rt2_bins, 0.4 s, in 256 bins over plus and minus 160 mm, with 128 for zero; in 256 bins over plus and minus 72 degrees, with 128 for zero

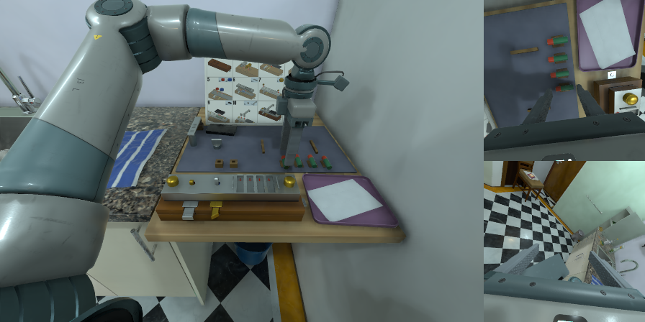R -145 -2 443, -37 78 -51, 60 61 52, 128. L 568 74 41, 0 0 -100, -92 -38 0, 62. Base. Head 22 39. Camera 133 33 349, 72 30 -63, 38 -92 0

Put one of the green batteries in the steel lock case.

0 128 128 128 128 128 128 0 127 128 116 128 127 127 131 128 128 128 128 128
